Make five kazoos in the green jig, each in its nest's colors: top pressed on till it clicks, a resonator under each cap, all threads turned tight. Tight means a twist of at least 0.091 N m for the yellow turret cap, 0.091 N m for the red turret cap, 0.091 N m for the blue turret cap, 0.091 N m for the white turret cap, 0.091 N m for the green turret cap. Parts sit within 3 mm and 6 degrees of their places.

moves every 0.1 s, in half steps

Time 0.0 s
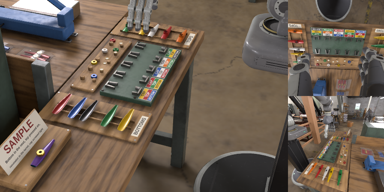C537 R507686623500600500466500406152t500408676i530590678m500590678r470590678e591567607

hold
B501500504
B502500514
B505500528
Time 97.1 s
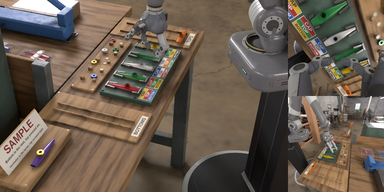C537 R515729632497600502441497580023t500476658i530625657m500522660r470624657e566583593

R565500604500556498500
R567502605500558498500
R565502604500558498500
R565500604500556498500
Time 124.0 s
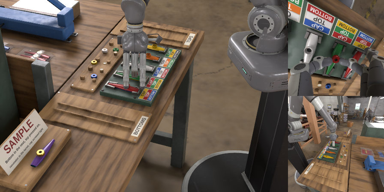C537 R496738602498599484490484402018t500478657i530594676m500519660r470595676e558591613

R502506500500612498500
R502506500500608498500
R500506500500604500500
R500506500500598500500
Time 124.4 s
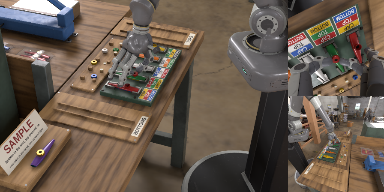C537 R496738602487599490421483442018t500478657i530594676m500519660r470595676e560588602

R500506500500592500500
R500506498500590500500
R500506498500588500500
R500506500500586500500
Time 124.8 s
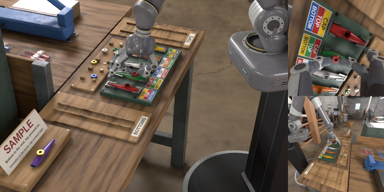C537 R496738602483599501402483506018t500478657i530594676m500519660r470595676e559587587

R502506500500584500500
R502506500500586500500e488518413
R500506500500590498500
R500508498502596498500
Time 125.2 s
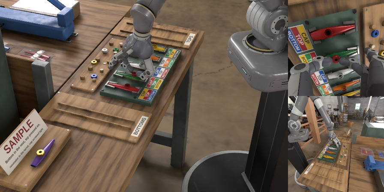C537 R496738602488599510426484566018t500478657i530594676m500519660r470595676e557590570

R500508500502604500500
R500508500502610500500
R500508500500614500500
R500508500500616500500
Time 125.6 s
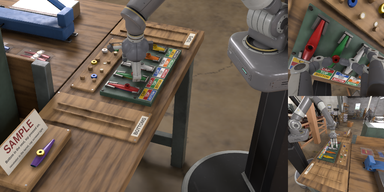C537 R496738602500599516499484599018t500478657i530594676m500519660r470595676e553600550

R500506500500616500500
R500508500502616500500
R500508500500616498500
R502506500500616500500
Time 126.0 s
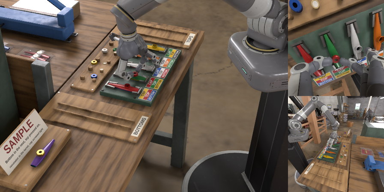C537 R496738602511599512568484571018t500478657i530594676m500519660r470595676e547614540

R500508502500618500500
R500508500500616500500
R502506500500616500500
R502508500498616500500
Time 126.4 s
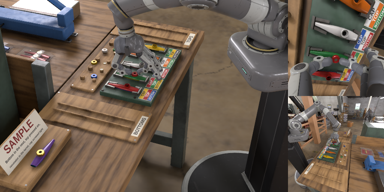C537 R496738602515599497597484481018t500478657i530594676m500519660r470595676e542624536

R502508500498618500500
R500506500498598498500
R500506500500562498500
R500506500500532500500
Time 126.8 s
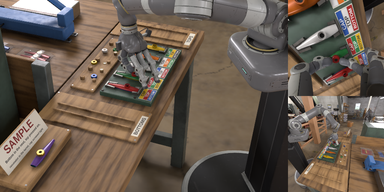C537 R496738602510599488561484423018t500478657i530594676m500519660r470595676e539632534

hold
hold
R500502498t500503499m500491496
R500498498t500501500m500497499
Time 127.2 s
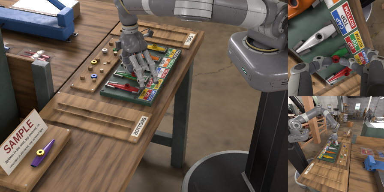C537 R496738602509599487557484420018t500478657i530594676m500519660r470595676e539632534

Rt500499500m500501500
Rt500498500m500503500
R502498500500488500500t500496500m500504500
R500498500500468500500m500504500
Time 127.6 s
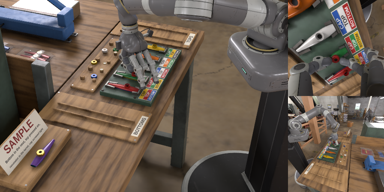C537 R496738602510599487560484422022t500476658i530594676m500521660r470595676e539631534

R500500500500434500500i500515492m500503500r500514493
R500500500500402500500i500517491r500520489
R500498500500388498500i500517490r500520488
R500498500500384500500i500516489r500516489
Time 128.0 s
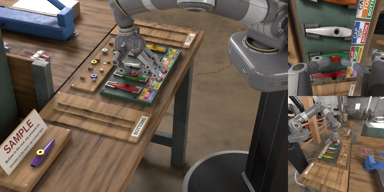C537 R496738602516599496596483477027t500474658i530610668m500524660r470612667e541624537

R500500498500384500500i500513490r500511491
R500500498502386500500i500509492r500507494
R500500498502386500500i500505496
R502500498500386500500r500505496
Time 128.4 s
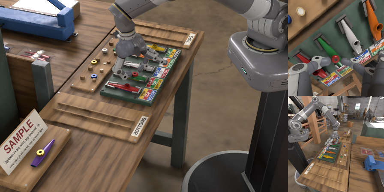C537 R496738602513599510578483561027t500474658i530623658m500524660r470621661e547614540

R502500500500386500500
R502500500500386500500r500503497
R502498500500388500500
R500498500500388500500
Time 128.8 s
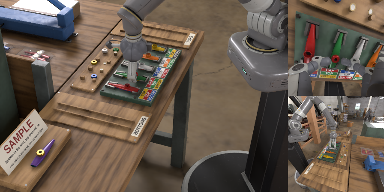C537 R496738602502599516512484598027t500474658i530625657m500524660r470624657e553601550

R502500500500388500500
R502500500500390500500
R502498502500400502500
R500498502500410502500
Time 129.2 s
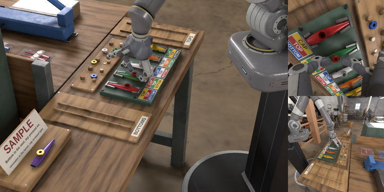C537 R496738602489599513434483573027t500474658i530625657m500524660r470625657e558590568

R500500500498414500500
R500500500498414498500
R500500502500416500500
R502500502500416500500
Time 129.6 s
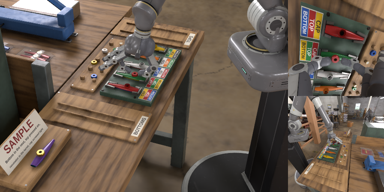C537 R495738602483599502402483507027t500474658i530625657m500524660r470625657e559587585

R502500502498414500500
R500500502498412500500
R500500502498408498500
R500500500498402498500
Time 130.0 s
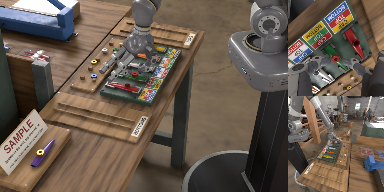C537 R496737602485599492415484450027t500474658i530625657m500524660r470625657e560587600

R500502500498398500500
R498502502498394500500
R498500502500390500500e484520539
R498500500500388500500
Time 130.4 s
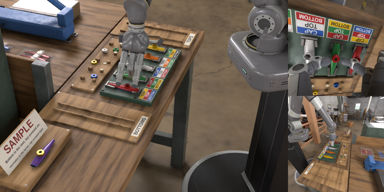C537 R496738602498599484489484402027t500474658i530625657m500524660r470625657e558591612

R500502498500386500500
R500502500500386498500
R498502500500408498500
R498502500500444500500
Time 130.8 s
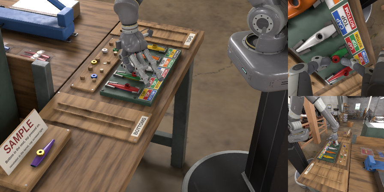C537 R496738602511599487564483425027t500474658i530625657m500524660r470625657e554596618

R502502500500474500500
R500500500500492500500
hold
hold
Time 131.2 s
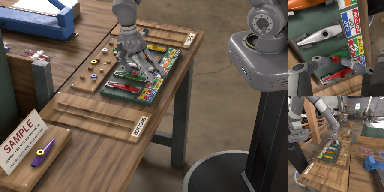C537 R496738602512599489573483433027t500474658i530625657m500524660r470625657e553596618

Rt500501500m500499499
Rt500505500m500494499
Rm500495500
Rt500504500m500495500
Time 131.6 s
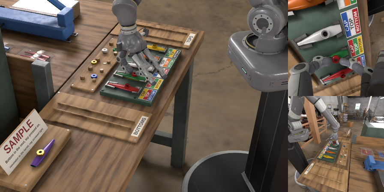C537 R496738602512599489572483433020t500477658i530625657m500520660r470625657e553596618

Rt500503500m500495500
Rt500499500m500499499
Rt500502498i500498502m500494497r500496503
Rt500505497i500494505m500489494r500493506
Rt500507496i500492507m500487493r500492506
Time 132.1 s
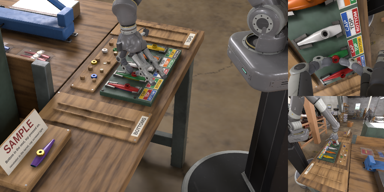C537 R496738602512599489572483433018t500477658i530624658m500519660r470622659e553596618

R500502500500508500500i500492506r500492506
R500504500500520500500t500508496i500492506m500486493r500492506
R502504500500550500500i500492506r500492505
R502504500500588500500i500492505r500492505
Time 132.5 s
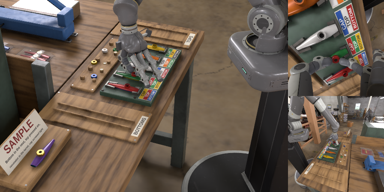C537 R496738602509599487558484420018t500478657i530613667m500519660r470611667e554595617

R502504500500610500500i500492505r500492505
R502504500500616500500r500492505
R502504500500616500500i500494503r500492505
R502504500500614500500i500494503r500491504
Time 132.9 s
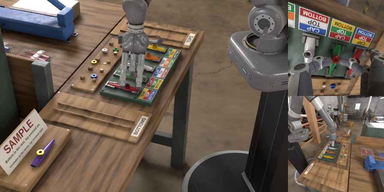C537 R496738602496599484477484404018t500478657i530604672m500519660r470602673e558591611

R502504498500610500500
R502504498500604500500i500495502r500496502
R502504498500600500500
R502504498500594500500i500495502r500499501
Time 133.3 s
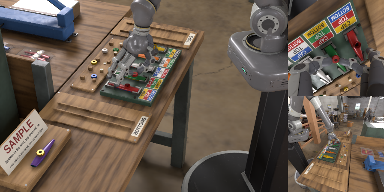C537 R496738602485599492414483451018t500478657i530597675m500519660r470595676e559587599

R502504498500590500500
R502504500500590500500
R502504498500588500500
R502504498500586500500e490512415
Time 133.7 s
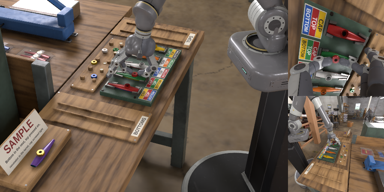C537 R496738602483599503403483516018t500478657i530595676m500519660r470595676e559587584

R502504498500586498500
R500504498500588498500
R500504500502594500500
R500504500502602500500
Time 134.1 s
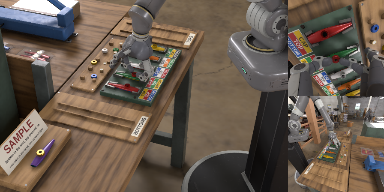C537 R496738602489599512435484574018t500478657i530595676m500519660r470595676e556592565

R500504498500608500500
R500504500500612500500
R500504500502616498500
R500504500502616498500
